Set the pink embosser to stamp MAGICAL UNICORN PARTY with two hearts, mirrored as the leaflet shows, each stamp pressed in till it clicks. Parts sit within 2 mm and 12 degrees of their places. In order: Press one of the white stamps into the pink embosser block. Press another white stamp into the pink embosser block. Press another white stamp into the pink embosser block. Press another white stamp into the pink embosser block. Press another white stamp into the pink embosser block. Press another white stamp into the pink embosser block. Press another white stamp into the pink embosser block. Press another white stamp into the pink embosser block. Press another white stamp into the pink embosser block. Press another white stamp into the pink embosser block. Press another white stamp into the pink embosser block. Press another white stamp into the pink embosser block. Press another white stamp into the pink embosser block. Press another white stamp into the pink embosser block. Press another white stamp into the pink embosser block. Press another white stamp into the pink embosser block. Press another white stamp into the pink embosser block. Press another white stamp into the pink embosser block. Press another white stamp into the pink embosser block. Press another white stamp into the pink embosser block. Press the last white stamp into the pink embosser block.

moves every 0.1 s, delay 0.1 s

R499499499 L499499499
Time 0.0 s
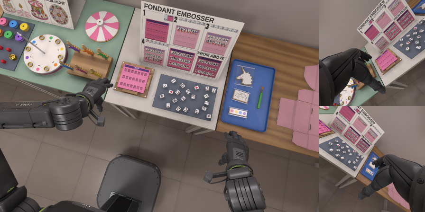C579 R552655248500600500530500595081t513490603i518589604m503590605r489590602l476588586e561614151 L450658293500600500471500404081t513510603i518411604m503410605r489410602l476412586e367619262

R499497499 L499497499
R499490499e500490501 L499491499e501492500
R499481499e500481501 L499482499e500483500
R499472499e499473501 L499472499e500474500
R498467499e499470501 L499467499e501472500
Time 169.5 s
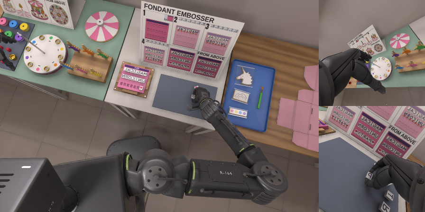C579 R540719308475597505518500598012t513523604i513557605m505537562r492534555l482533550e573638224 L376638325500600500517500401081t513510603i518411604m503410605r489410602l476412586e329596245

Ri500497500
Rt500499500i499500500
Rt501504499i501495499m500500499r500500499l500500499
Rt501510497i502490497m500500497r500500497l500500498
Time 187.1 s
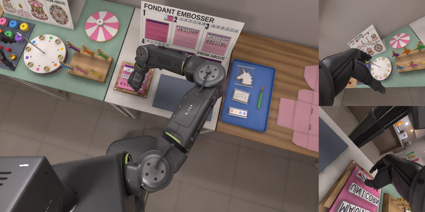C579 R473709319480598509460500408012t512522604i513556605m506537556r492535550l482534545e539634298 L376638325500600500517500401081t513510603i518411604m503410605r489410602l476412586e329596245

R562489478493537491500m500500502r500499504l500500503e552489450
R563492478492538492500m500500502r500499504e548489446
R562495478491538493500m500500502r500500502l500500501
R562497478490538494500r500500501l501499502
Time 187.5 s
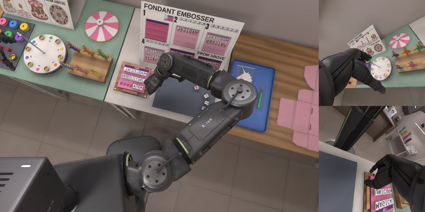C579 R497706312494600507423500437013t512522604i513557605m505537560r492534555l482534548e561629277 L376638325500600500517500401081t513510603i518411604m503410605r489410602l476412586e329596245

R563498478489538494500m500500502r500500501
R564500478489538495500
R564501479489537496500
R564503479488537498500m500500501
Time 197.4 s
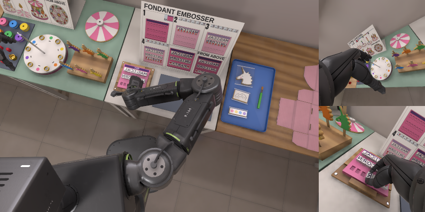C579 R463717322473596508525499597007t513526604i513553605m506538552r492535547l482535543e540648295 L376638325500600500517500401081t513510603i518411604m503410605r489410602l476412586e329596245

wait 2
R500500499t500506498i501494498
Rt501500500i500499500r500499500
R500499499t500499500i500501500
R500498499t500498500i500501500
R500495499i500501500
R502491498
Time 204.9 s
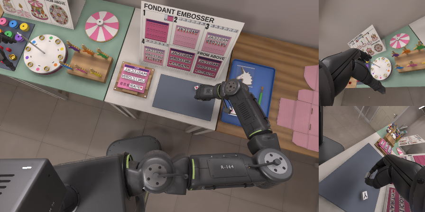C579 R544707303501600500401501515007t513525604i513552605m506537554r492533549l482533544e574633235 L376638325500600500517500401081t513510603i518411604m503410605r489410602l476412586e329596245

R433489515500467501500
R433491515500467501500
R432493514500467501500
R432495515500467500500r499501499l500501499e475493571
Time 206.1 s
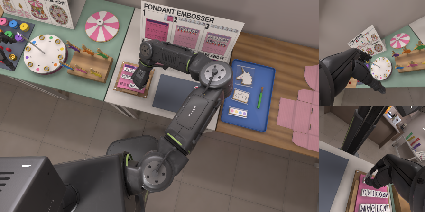C579 R474705320501600500449500414008t513525604i513553605m506538553r491535547l482535543e536630301 L376638325500600500517500401081t513510603i518411604m503410605r489410602l476412586e329596245

R446513511500473501500e428506531
R461515508501481501500e444505520
R477516504501488500500
R490513502
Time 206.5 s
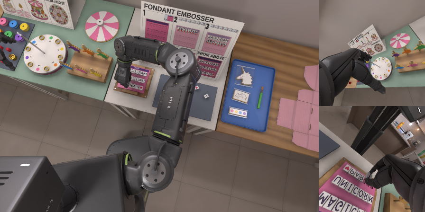C579 R459709323500600499473499404008t513525604i513553605m506538553r491535547l482535543e516632309 L376638325500600500517500401081t513510603i518411604m503410605r489410602l476412586e329596245

R497510500
hold
R501502499
hold
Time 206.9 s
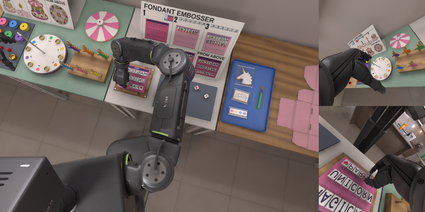C579 R458712323500600500474500403008t513525604i513553605m506538553r491535547l482535543e513633309 L376638325500600500517500401081t513510603i518411604m503410605r489410602l476412586e329596245

hold
hold
hold
R502499499
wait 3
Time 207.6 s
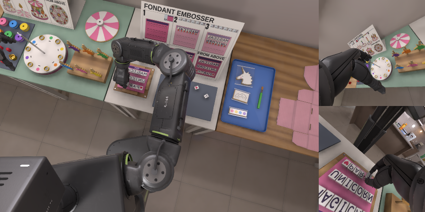C579 R458712323500600500474500403008t513525604i513553605m506538553r491535547l482535543e514633309 L376638325500600500517500401081t513510603i518411604m503410605r489410602l476412586e329596245

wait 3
R501502499
R501505500
R501508500500499501500
R501508500
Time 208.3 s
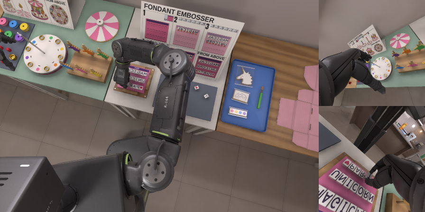C579 R458713323500600500474500403008t513525604i513552605m506538553r491535547l482535543e514634309 L376638325500600500517500401081t513510603i518411604m503410605r489410602l476412586e329596245

R501508499
R501508499
R500507499
R500505499
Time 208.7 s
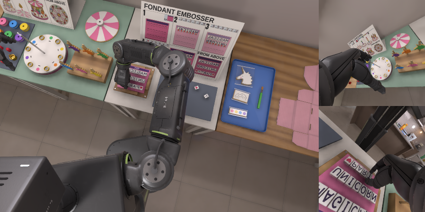C579 R458716324500600500475500403008t513525604i513553605m506538553r491535547l482535543e513636309 L376638325500600500517500401081t513510603i518411604m503410605r489410602l476412586e329596245

hold
R501502499
R501502499
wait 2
R501501499t500506498i501494498
Rt500501500i500500501
R501500499t500499500i500501500
R501498499t500498500i500501500
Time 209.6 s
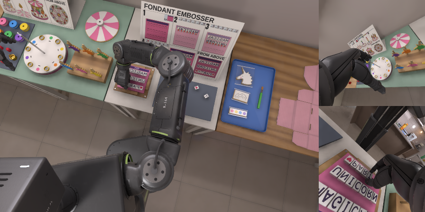C579 R458717324500600500475500403009t513525604i513554605m506538553r491535547l482535543e513637309 L376638325500600500517500401081t513510603i518411604m503410605r489410602l476412586e329596245

R501495499i500501499
R502491498500501500500
R510483497501503501500e514488498
R521477495501505501500e527483494
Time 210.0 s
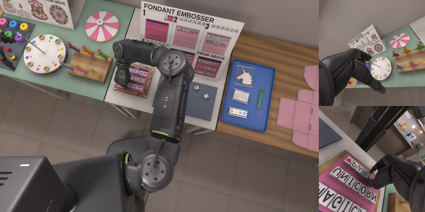C579 R459715323500600500475500403011t513523604i513555605m506538553r491535547l482535543e513636309 L376638325500600500517500401081t513510603i518411604m503410605r489410602l476412586e329596245

R540476493501509503500t500499500i500501500m500499504r500500501l500499501e545480487
R557480490501512504500m500500505r500499505l500498505
R568485488501515505500i500501501r500499504l500499503
R573489487502517505500m499501504l501498503e570492459
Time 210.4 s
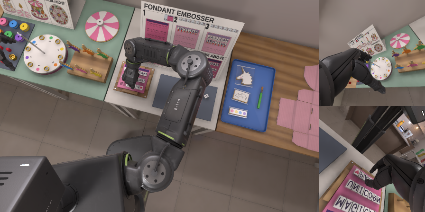C579 R471708322496600502465501406012t513522604i513556605m506537557r491534550l482534545e527630305 L376638325500600500517500401081t513510603i518411604m503410605r489410602l476412586e329597245

R574493487502517505500r500500504l501499503e565495453
R574495487502517505500e559497449
R573497487502517504500m500500502r500500504
R573498487502517504500r500500502l500500501
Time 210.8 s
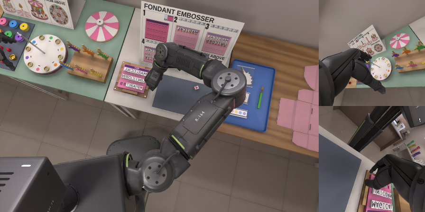C579 R496705318491599506447500415013t513522604i513557606m505538560r491534554l482532549e550628290 L376638325500600500517500401081t513510603i518411604m503410605r489410602l476412586e329596245

R573500487503517504500l500500501
R573501486503517504500
R573503486504517503500m500499501
R573504487504517503500
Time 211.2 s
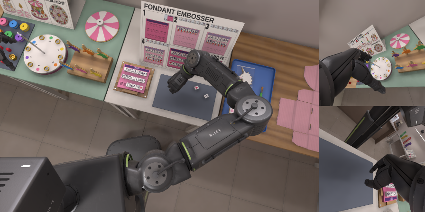C579 R520705315487599511432500427013t513522604i513557606m505538561r491534555l482532550e565629271 L376638325500600500517500401081t513510603i518411604m503410605r489410602l476412586e329596245

R572506487504517503500
R571509487504517503500m500500501
R566514488504516502500
R559518489504514501500
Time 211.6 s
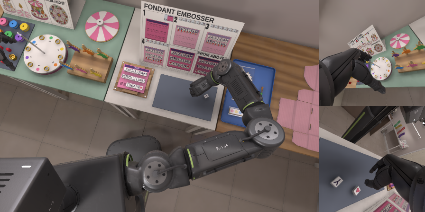C579 R543708311486597519419499442012t513522604i513557606m505537562r491534555l482532550e571631255 L376638325500600500517500401081t513510603i518411604m503410605r489410602l476412586e329596245

R540518492
R521515495
R507509498
hold
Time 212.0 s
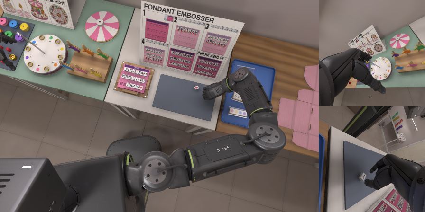C579 R557713309487596523413500450012t513522604i513557606m505537563r491534555l482532550e572631252 L376638325500600500517500401081t513510603i518411604m503410605r489410602l476412586e329596245

R499501499500501500500
R499500499
hold
hold
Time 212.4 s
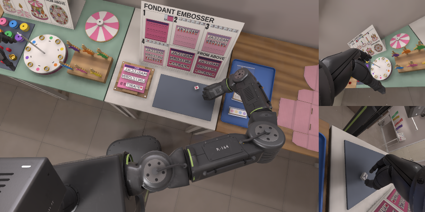C579 R557714309487597523413500451012t513522604i513557606m505537563r491534555l482532550e572632252 L376638325500600500517500401081t513510603i518411604m503410605r489410602l476412586e329596245

R498503499
R498507498500500499500
R498510498
R499510498
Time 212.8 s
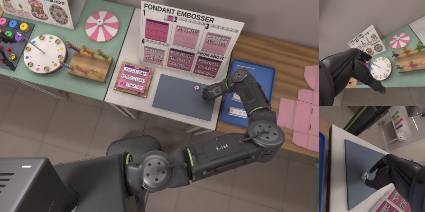C579 R557716309487597523413500451012t513522604i513557606m505537563r491534555l482532550e572632253 L376638325500600500517500401081t513510603i518411604m503410605r489410602l476412586e329596245

R499508499
R499505499
R499502499
hold
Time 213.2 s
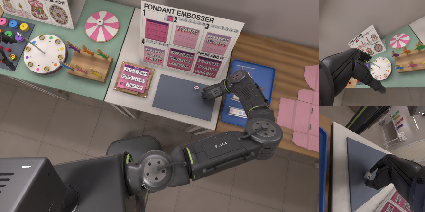C579 R556719309487597522413500451012t513522604i513557606m505537563r491534555l482532550e571632255 L376638325500600500517500401081t513510603i518411604m503410605r489410602l476412586e329596245

hold
hold
hold
R499499499
R498499499
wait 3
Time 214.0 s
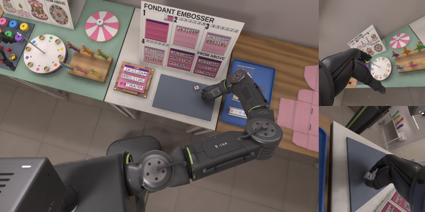C579 R556719309488597522413500451012t513522604i513557606m505537563r491534555l482532550e571632255 L376638325500600500517500401081t513510603i518411604m503410605r489410602l476412586e329596245

Rt500501501i500496500
Rt500504501i500494500
Ri500494500
Rt500506500i501495500
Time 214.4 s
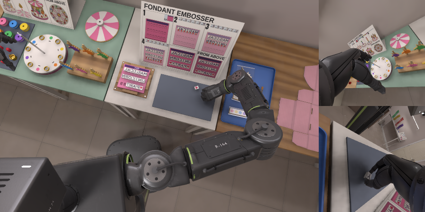C579 R556719309488597522413500451010t513523605i513554606m505537563r491534555l482532550e571632255 L376638325500600500517500401081t513510603i518411604m503410605r489410602l476412586e329596245

Rt500505498i501494498m500500499
Rt501510497i502489496m500500497r500500498l500501498
Rt501515495i502485494l501500498
R499496499m500500497r500500497
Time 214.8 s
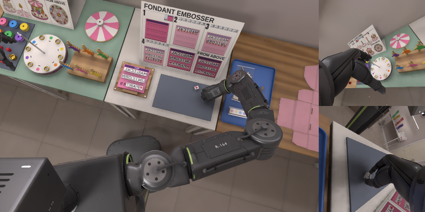C579 R556719309488597522413500451008t512524605i513552606m505537562r491534555l482533549e571632255 L376638325500600500517500401081t513510603i518411604m503410605r489410602l476412586e329596245

R499492499m500500497l501501498
R498484499r500500498l501500498
R493477500500499500500m500500497r500500498
R477472503500495500500r500500498l500500498
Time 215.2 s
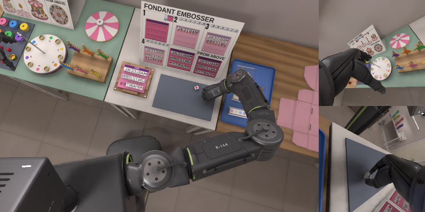C579 R556717309488597522413500451008t512524605i513551605m505537558r492534552l483533547e571632253 L376638325500600500517500401081t513510603i518411604m503410605r489410602l476412586e329596245

R458471506500491500500
R443474509500487500500t502515495m500500498r500500498l500500498
R435480510500486500500
R431485510500485501500
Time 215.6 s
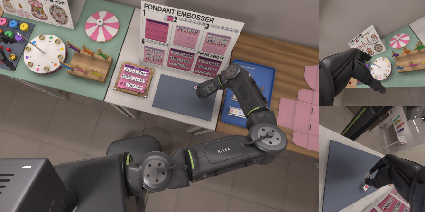C579 R545708311486597522417501444008t512524605i513552605m506537556r492534550l482533545e572631252 L376638325500600500517500401081t513510603i518411604m503410605r489410602l476412586e329596245

R430489510500484501500m500500498r500501498l500501499
R430492510500484501500
R430494510500484501500
R430495510500484501500e477499549
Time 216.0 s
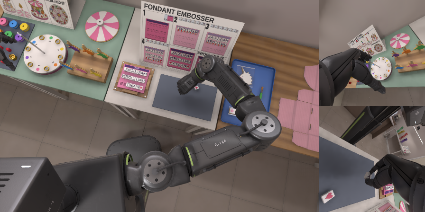C579 R522704314483597519428501430008t513525604i513552605m506537554r492534548l482534543e569631262 L376638325500600500517500401081t513510603i518411604m503410605r489410602l476412586e329596245

R430497510500484501500e472499551
R430498511500484500500e466500553
R430499511500485500500e460501554
R430500511500485501500
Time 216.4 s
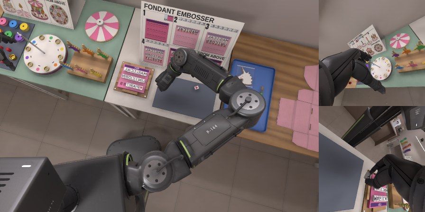C579 R499703318479597515443500418007t513525604i513552605m506537553r492535548l482534543e560631278 L376638325500600500517500401081t513510603i518411604m503410605r489410602l476412586e329596245

R430502510500485501500
R430504510501484501500
R431507510501484501500e439508544
R436510510501485501500
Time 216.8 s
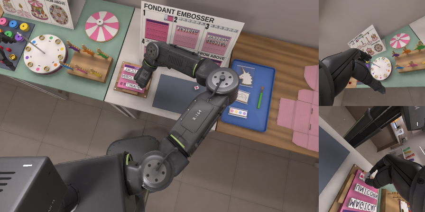C579 R476704321477597510458500409007t513525604i513552605m506537553r492535548l482534543e544632294 L376638325500600500517500401081t513510603i518411604m503410605r489410602l476412586e329597245

R444513509501488500500
R459516506501491500500
R475517503
R489514501
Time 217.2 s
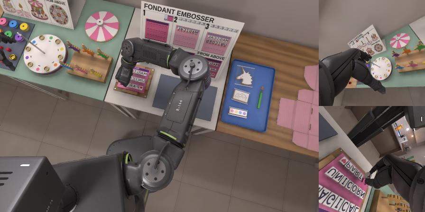C579 R456708324476597507473500404007t513525604i513552605m506537553r492535548l482534543e526636305 L376638325500600500517500401081t513510603i518411604m503410605r489410602l476412586e329596245

R497509500500499501500
hold
R500502499
R500500499501500500500
